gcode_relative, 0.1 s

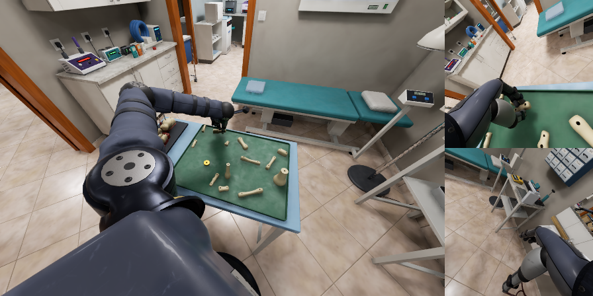R 384 -492 284, 0 0 -100, 99 -17 0, 96, tips 15 -12 123, 21 106 124, 4 106 125, -13 107 122, -28 104 102. L 496 547 54, 1 1 -100, -38 -92 -1, 10, tips 15 -33 124, 24 -58 126, 7 -59 125, -9 -40 60, -20 -39 55. Base. Head 51 48. Camera 101 61 592, 43 52 -74, 77 -63 0

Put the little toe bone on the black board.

T2 G91 G1 X-25.3 Y3.1 Z4.5 A0.0 B-0.1 C3.1 S0.0
